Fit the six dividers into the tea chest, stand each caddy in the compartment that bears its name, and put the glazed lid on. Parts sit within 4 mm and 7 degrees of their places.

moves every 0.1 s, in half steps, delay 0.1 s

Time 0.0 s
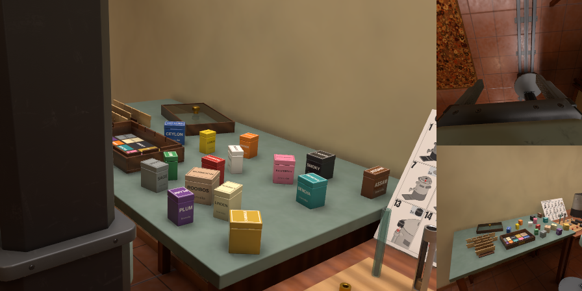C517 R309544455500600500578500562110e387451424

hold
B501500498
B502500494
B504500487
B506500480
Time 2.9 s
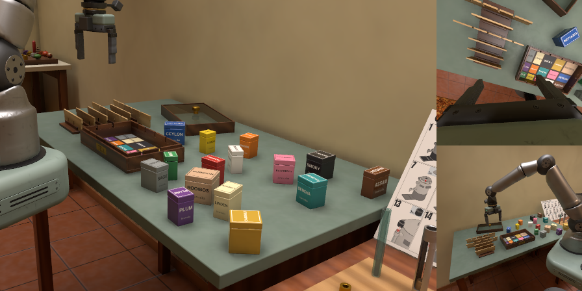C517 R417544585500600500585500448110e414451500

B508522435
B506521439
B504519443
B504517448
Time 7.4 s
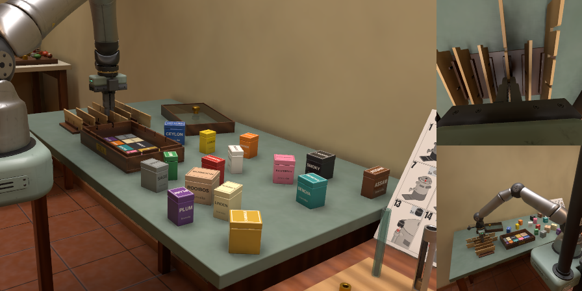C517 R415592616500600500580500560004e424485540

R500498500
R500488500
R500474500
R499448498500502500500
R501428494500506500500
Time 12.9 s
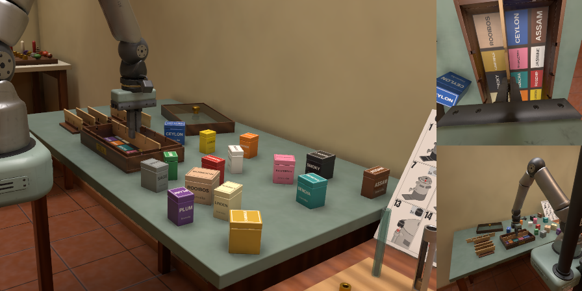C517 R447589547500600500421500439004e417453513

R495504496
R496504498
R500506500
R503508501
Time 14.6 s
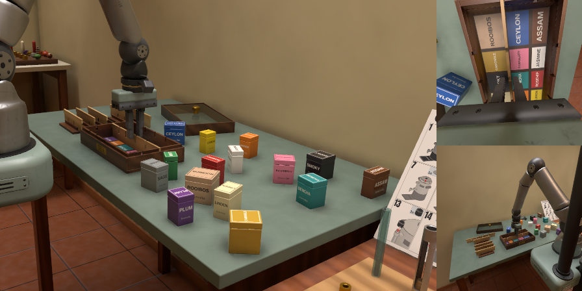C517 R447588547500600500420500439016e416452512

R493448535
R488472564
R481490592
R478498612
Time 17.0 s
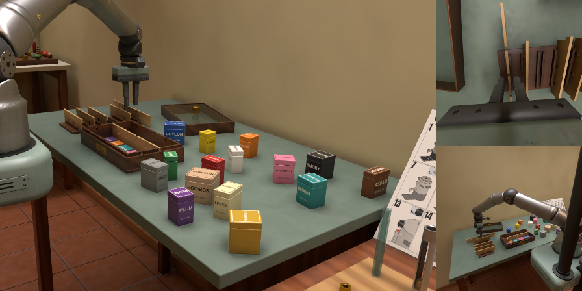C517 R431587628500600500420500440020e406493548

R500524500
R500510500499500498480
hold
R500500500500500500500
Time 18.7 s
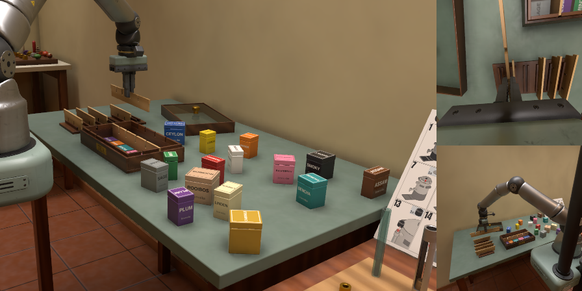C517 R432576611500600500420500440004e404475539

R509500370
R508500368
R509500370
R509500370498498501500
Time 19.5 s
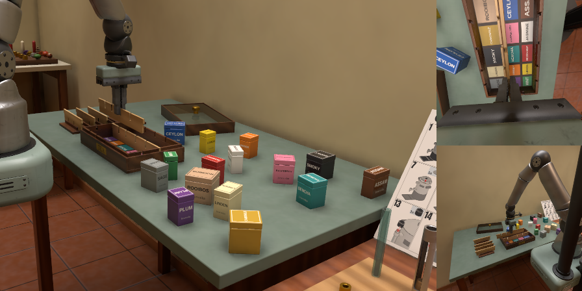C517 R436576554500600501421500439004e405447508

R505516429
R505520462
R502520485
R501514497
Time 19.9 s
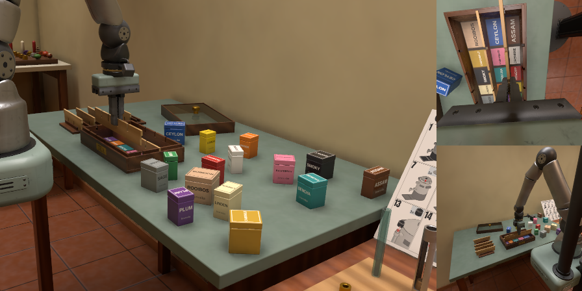C517 R437579540500600500420500439004e407444501

R500504500
hold
hold
hold
R500502500503500501500
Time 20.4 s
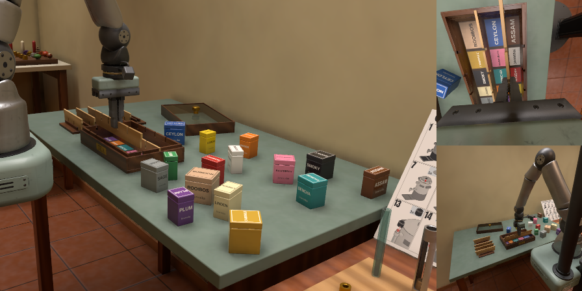C517 R437580540500600500421500439004e408445502

R500506500
R502508499504500502500
R502508499506500506500
R502508499508500505500
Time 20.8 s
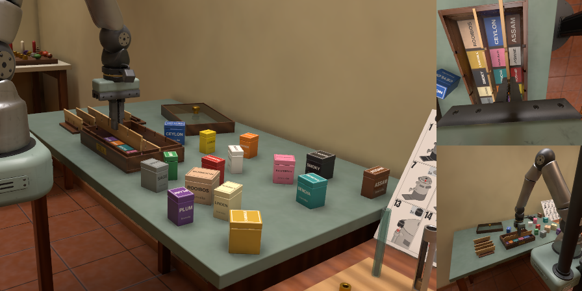C517 R437581540498600503421500439004e409445502

R502508499508500505500
R501508497
R501508497500500500500
R499510498496500498500
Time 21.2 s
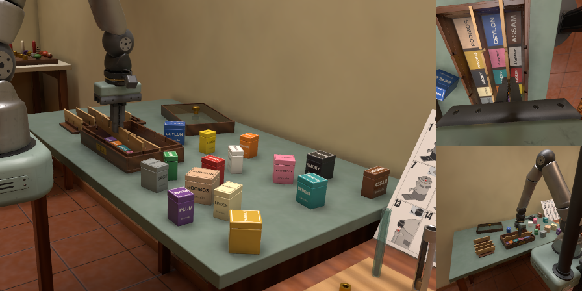C517 R437583540496600507421500439004e413445501

R499512498496500498500
R500510500496500498500
R498510501495500496500
R498510501495500496500
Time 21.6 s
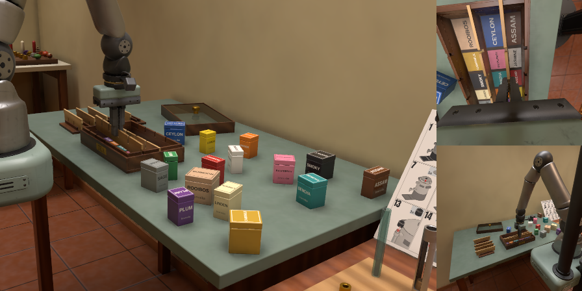C517 R437586539498600503421500439004e413447504

R498510501
R497510499497500499500
R498510501496500498500
R501508502
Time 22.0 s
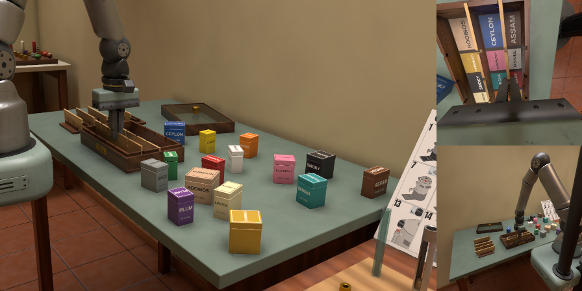C517 R437588539499600500421500439004e412448507

R504504502
R505506504
R505508504
hold
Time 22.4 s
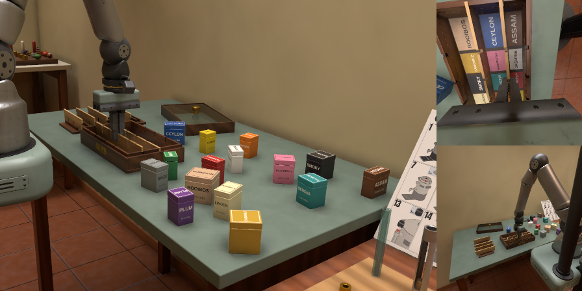C517 R437589540500600500421500439004e411449509

R500502500
R498504497
R495504496
R498506497
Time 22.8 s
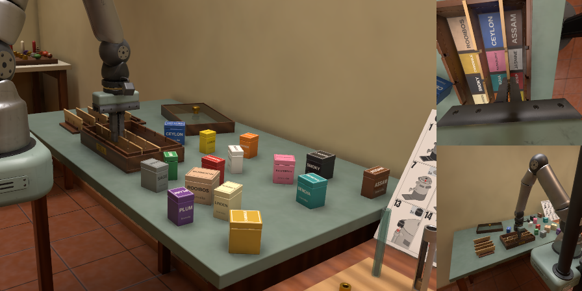C517 R437590540500600500421500439004e412449510

R500508500
R503508501
R503506501
hold
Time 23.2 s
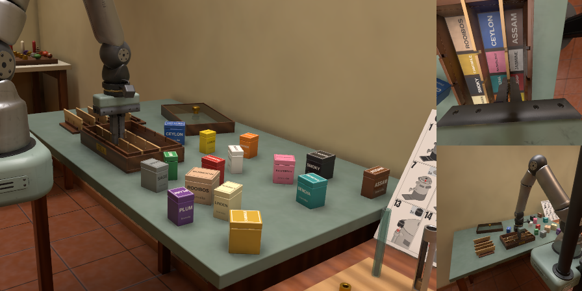C517 R437591540500600500421500439004e412450511

hold
R503500501500500500512
hold
hold
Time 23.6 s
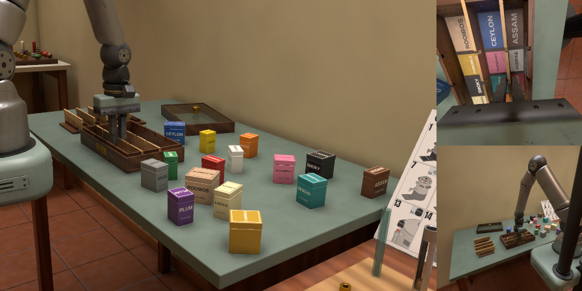C517 R438591540500600500421500439016e413451511

hold
hold
R498492501
R498480501
R500458500
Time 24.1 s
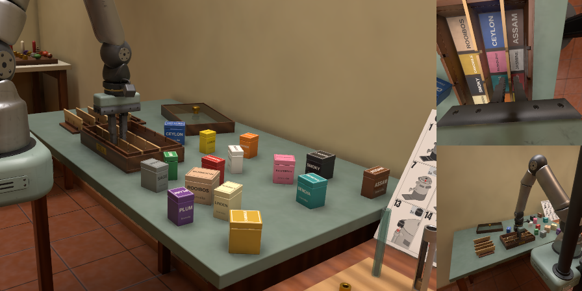C517 R437590540500600500421500439016e412450511

R498434501500500500504
R486438516
R473460533
R456480558
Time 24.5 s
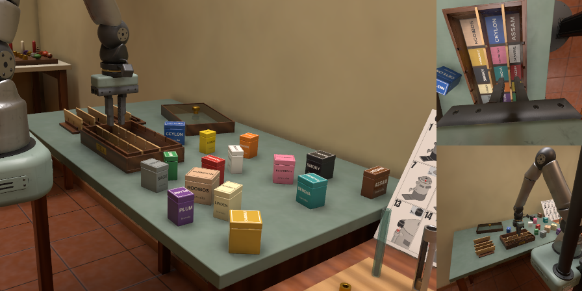C517 R435578542500600500421500439020e406444502

R437492577
R426500590
R424502594500502500500e470522542
R422500595
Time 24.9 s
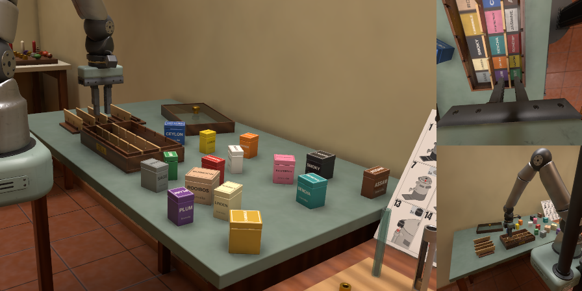C517 R421576560500600500420500439020e399446507

R423500597
R423500597
R422500595
R425502591
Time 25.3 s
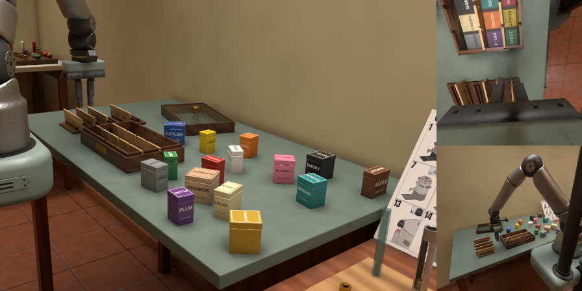C517 R404576581500600499420500440020e391453518

R431504585
R446514569
R465528545
R481530523
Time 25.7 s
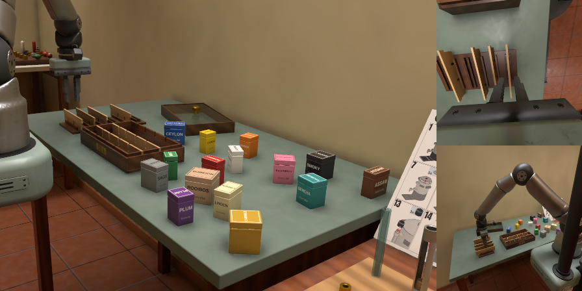C517 R390579598500600499420500440020e383462528

R493524507
R498514501
hold
hold
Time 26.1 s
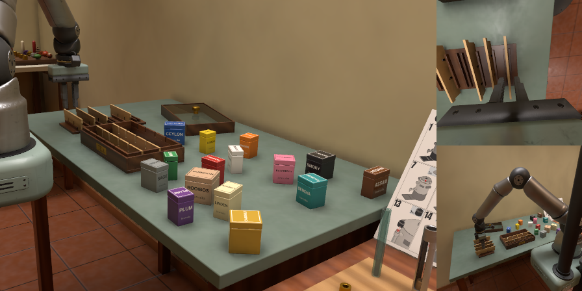C517 R389583600500600500420500440020e382466531

hold
R501516502
R501532502
R500538500
R502536499500502500500
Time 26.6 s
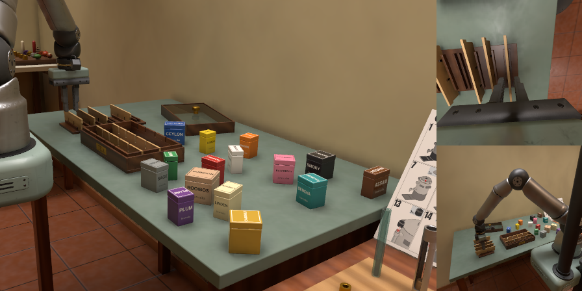C517 R389587600500600500420500440020e382468533

R500524500
R500510500500500500480
R500502500
hold
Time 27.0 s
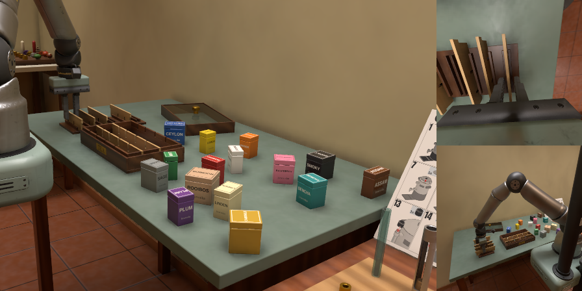C517 R389592600500600500420500441015e382471535

hold
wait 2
R500498500
R500486500
R500468500
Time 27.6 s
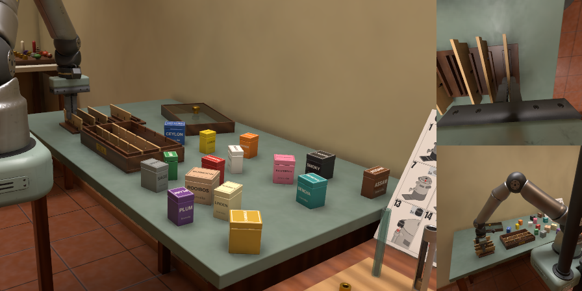C517 R389592600500600500420500440004e382471535

R501442497500498500500
R507424493500492500500
R523438476500474500500
R542466458500452500500
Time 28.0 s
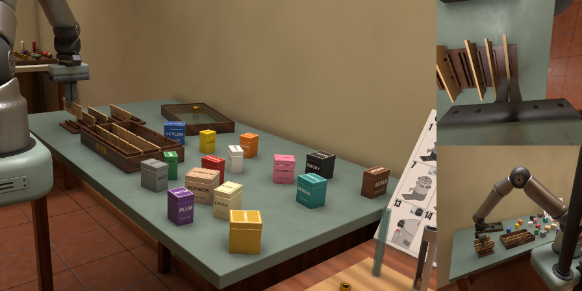C517 R389580600500600500421500438004e383464530

R564486439500428500500
R576496425500412500500
R582500419497404499500
R582500416497402499500
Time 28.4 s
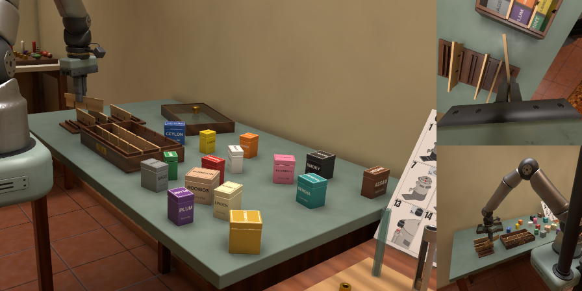C517 R402575587500600501462501407004e394455521

R582500416498402501500
R578500421500406500500
R566506436500422500500
R549514451499442498500
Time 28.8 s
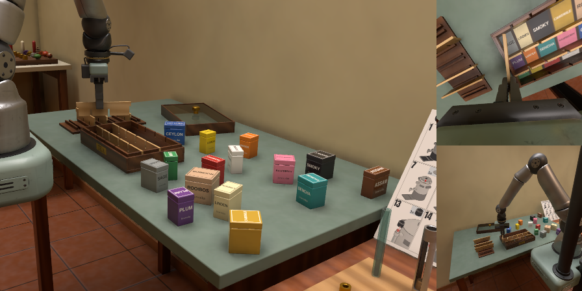C517 R421576569500600501535501406004e408449510

R528522473499466498500
R510522489498486501500
R501514497
R500504500
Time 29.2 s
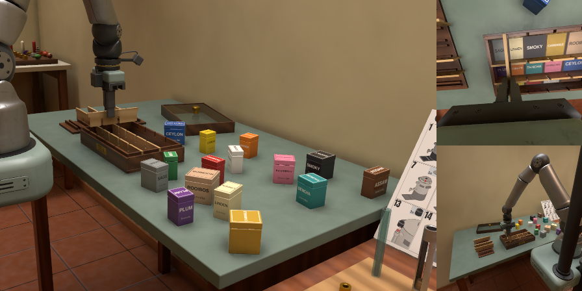C517 R428580561500600500561500421004e414449508

hold
hold
hold
R500504500
R500508500498500501500
